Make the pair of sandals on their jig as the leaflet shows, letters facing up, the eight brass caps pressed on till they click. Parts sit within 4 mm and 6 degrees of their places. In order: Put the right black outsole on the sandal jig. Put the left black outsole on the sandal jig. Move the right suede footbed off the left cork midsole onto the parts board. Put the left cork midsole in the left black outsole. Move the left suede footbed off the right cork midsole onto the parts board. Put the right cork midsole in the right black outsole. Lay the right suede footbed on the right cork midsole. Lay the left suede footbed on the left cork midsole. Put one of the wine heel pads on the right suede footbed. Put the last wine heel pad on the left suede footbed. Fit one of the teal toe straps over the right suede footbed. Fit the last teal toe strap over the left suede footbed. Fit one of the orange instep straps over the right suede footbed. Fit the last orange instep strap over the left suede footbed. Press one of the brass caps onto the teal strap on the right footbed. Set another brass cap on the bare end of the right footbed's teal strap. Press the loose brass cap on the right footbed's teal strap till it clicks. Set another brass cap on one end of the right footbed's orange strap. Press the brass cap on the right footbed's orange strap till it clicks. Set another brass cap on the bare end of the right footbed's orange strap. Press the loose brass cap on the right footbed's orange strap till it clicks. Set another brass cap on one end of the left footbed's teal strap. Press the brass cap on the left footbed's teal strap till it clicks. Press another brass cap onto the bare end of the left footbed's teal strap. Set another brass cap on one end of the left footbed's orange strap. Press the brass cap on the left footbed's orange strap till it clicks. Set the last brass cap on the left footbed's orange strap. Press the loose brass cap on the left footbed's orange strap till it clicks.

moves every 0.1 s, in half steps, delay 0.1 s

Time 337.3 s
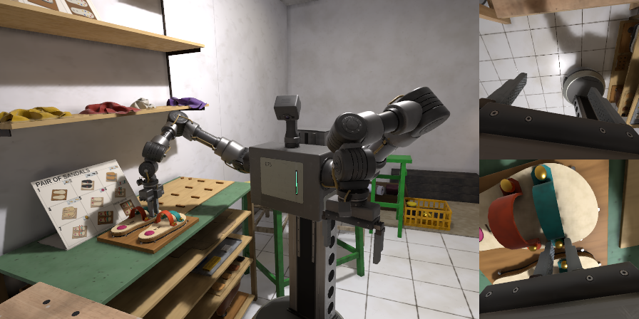C512 R398628568501600500543499590020e422530618 L562594414500600500428500570110e616514446

hold
hold
hold
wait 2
R500502500500500500480
hold
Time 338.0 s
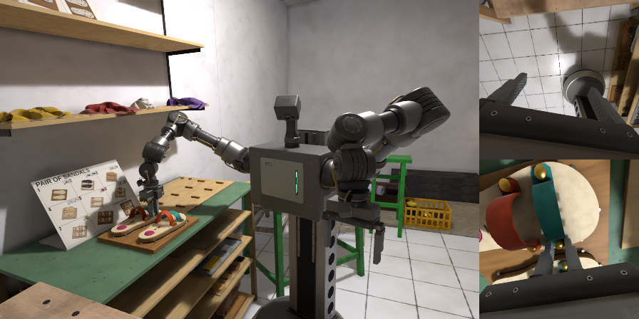C512 R398628568500600500543500590019e422530619 L562594414500600500428500570110e616514446

hold
hold
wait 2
R498502500497500493500
R498504500492500486500
R500504498489500480500
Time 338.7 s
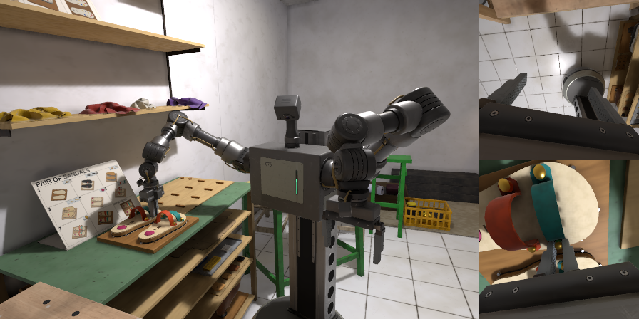C512 R398628568503600499543499590013e422531619 L562594414500600500428500570110e616514446

R500504498488500478500
R500504498488500476500
R500504498490500478500
R500506500493500485500
R498506500
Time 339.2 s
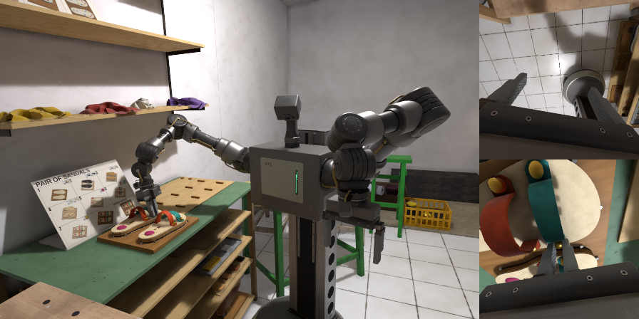C512 R398627568520597491543500590013e420534622 L562594414500600500428500570110e616514446

hold
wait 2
R498502500
R498498500
R498494500
R498492500
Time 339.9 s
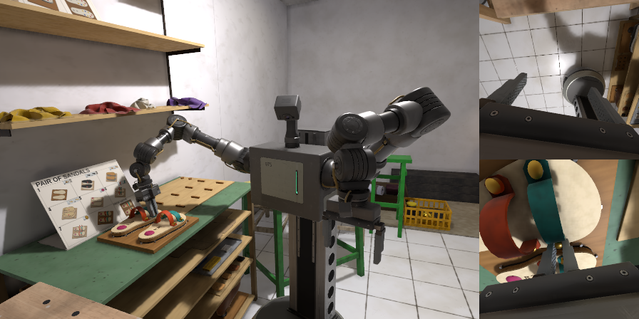C512 R398627568522597490543500590013e420534622 L562594414500600500428500570110e616514446

hold
R500494498
R500496498
hold
hold
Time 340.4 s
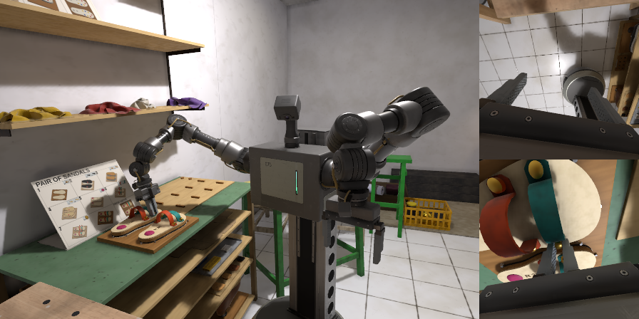C512 R398626568522597490543499590013e420534622 L562594414500600500428500570110e616514446

R500498500505500509500
R500500500509500518500
R500498500510500524500
R500498500510500524500
R500498500510500522500
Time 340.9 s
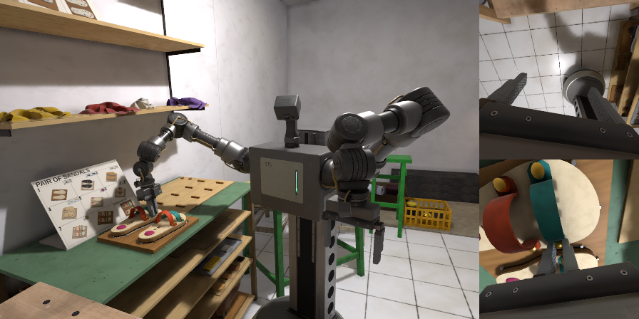C512 R398627568507600497543500590013e422531621 L562594414500600500428500570110e616514446

R498498500509500518500
R500498500506500511500
hold
hold
R500498502
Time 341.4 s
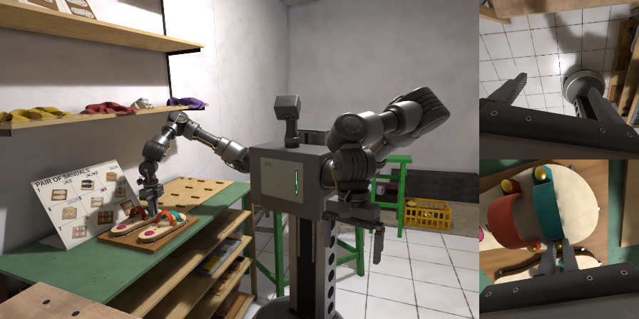C512 R398627568500600500543500590013e423529619 L562594414500600500428500570110e616514446

hold
R500500502
R500502502
R502504502
R502506502
R500506502500500500513
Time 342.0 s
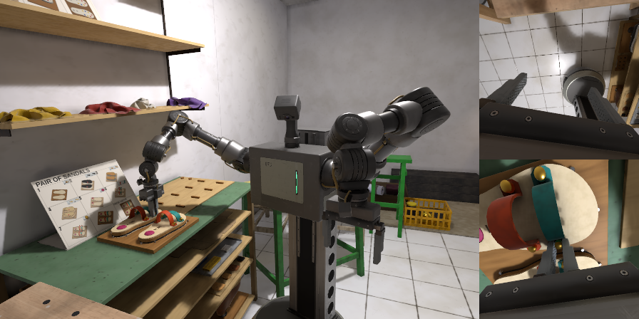C512 R398627568500600500543500590013e422529619 L562594414500600500428500570110e616514446

R500502500
hold
hold
hold
hold
hold
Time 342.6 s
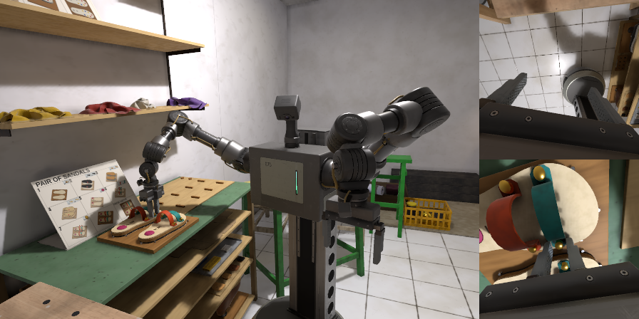C512 R398628568500600500543500590026e422530619 L562594414500600500428500570110e616514446

hold
R500492498
R503484496
R503480496
R502482500
R500488500
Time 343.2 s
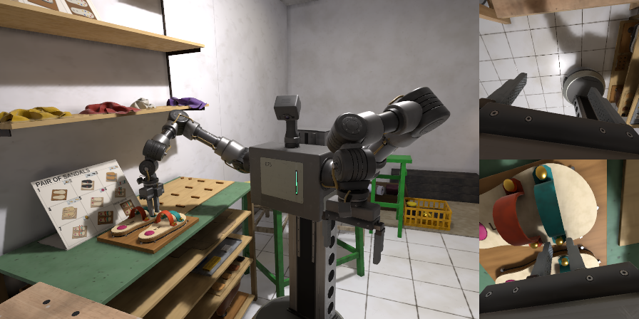C512 R398624568500600500543500590026e423528619 L562594414500600500428500570110e616514446

hold
hold
R500500500500500500474
hold
hold
hold
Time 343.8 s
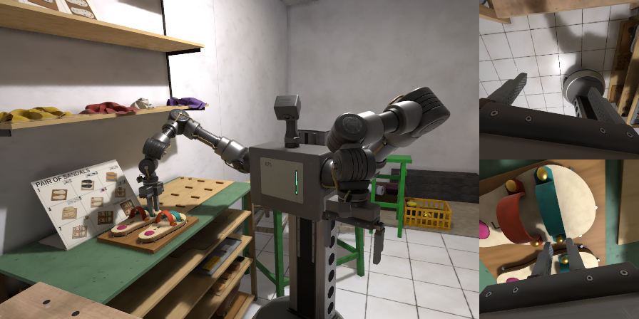C512 R398624568500600500543500590010e424527619 L562594414500600500428500570110e616514446

hold
hold
R500502500
R500506500
R500512502
R500510502
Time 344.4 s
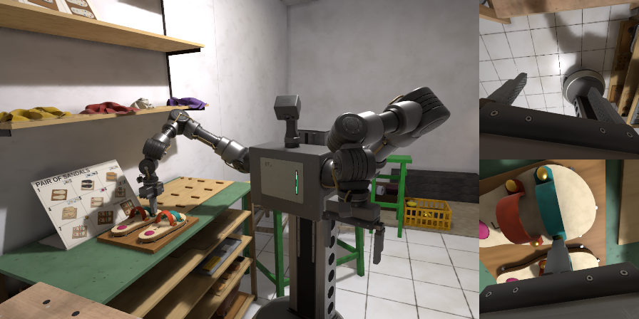C512 R398625568500600500543500590000e423528619 L562594414500600500428500570110e616514446

hold
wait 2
R500512500500500498500
R500518500501500496500
R500526502
R500532502501500496500
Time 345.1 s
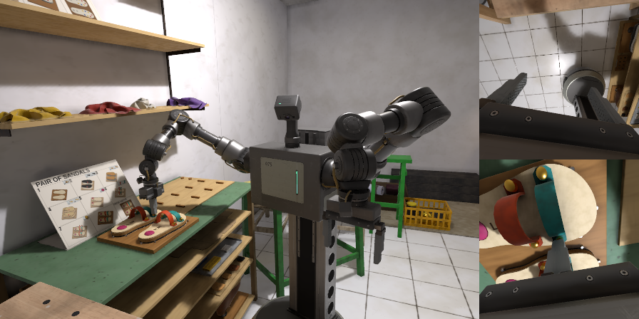C512 R398625568500600500543500590000e423528618 L563594414500600500428500570110e616514446

R500534502
hold
hold
R500514502
R498496498500500498500
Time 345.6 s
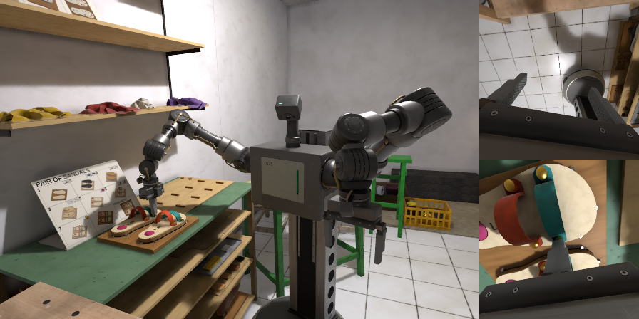C512 R398625568500600500543500590000e423528618 L563594414500600500428500570110e616515446

R489490482500500500500
R478488462
R476494451
R476504449
R481512466
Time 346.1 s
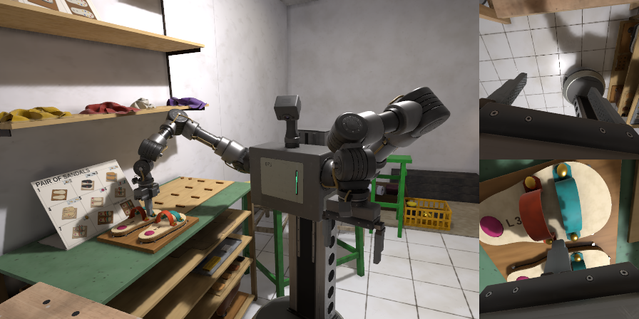C512 R394624559500600500543499590000e423527609 L562594414500600500428500570110e616514446

R490516488
hold
R502506502e495508505
Re495508505
hold
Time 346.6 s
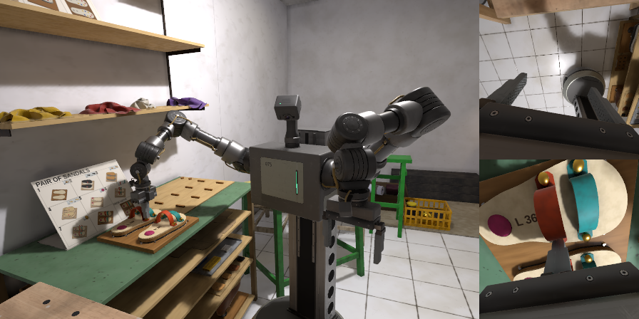C512 R393625557500600500543500590000e421529607 L562594414500600500428500570110e616514446

hold
R502498502
R502486502
R500464502
R500444498
R499426494e516476503
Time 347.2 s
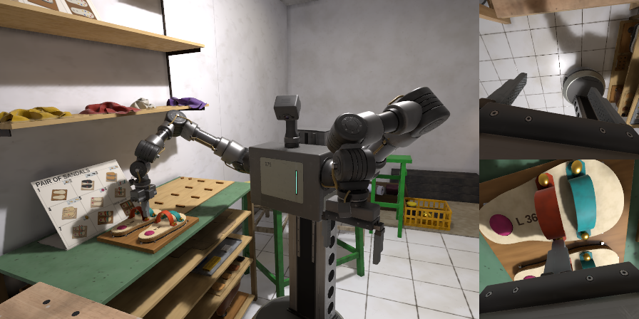C512 R392621558500600500543500590000e423526608 L562594414500600500428500570110e616514446

R500418490500500500540e516476499
R498426487500500500540e518474491
R498442487500500500540e517474483
R497466491500500500540
R499488496500500500540
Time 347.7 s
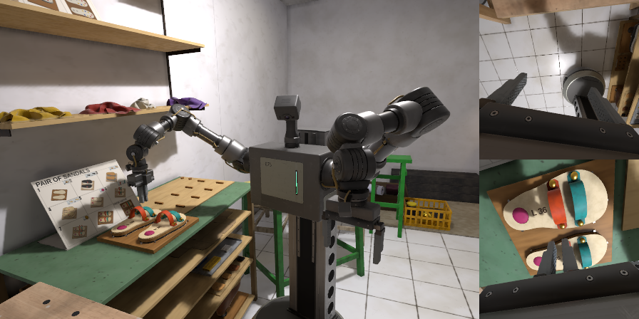C512 R392604555500600500543500590026e427520606 L562594414500600500428500570110e616514446

R500500500500500500527
hold
hold
hold
hold
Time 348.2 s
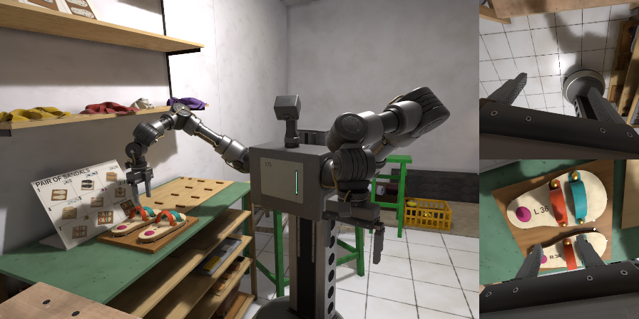C512 R392603555500600500543500590060e427520606 L562594414500600500428500570110e616514446

hold
hold
hold
hold
hold
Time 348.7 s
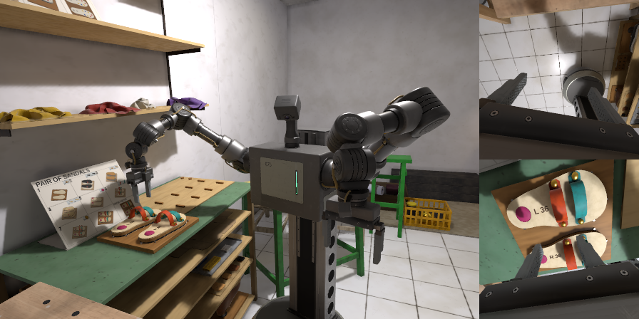C512 R392604555500600500543500590060e427520606 L562594414500600500428500570110e616514446

hold
hold
hold
hold
hold
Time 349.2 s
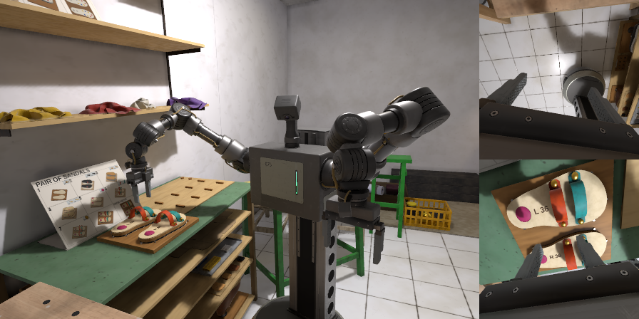C512 R392604555500600500543500590060e427520606 L562594414500600500428500570110e616514446

done
